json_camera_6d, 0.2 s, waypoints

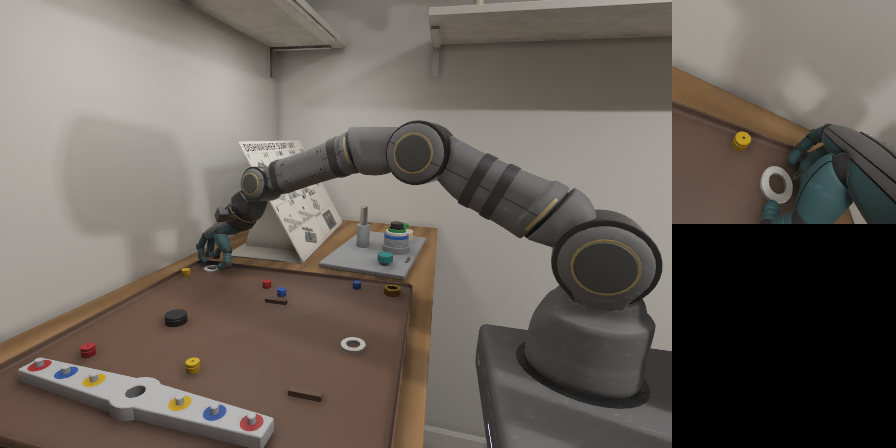R -259 91 777, -15 99 7, -79 -16 60, 28, tips 13 11 90, 13 68 91, 5 37 62. Base. Camera 283, 3 -97 -23
{"arm": {"position": [-0.259, 0.091, 0.777], "rotation": [-0.600, -0.030, -0.799, -0.786, -0.163, 0.597], "gripper": 0.028, "thumb": [0.013, 0.011, 0.090], "index": [0.013, 0.068, 0.091], "middle": [0.005, 0.037, 0.062]}, "base": [0.000, 0.000, 0.000]}

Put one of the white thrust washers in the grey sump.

{"arm": {"position": [-0.259, 0.097, 0.778], "rotation": [-0.601, -0.030, -0.799, -0.786, -0.162, 0.597], "gripper": 0.028, "thumb": [0.013, 0.011, 0.090], "index": [0.013, 0.068, 0.091], "middle": [0.005, 0.037, 0.063]}, "base": [0.000, 0.000, 0.000]}
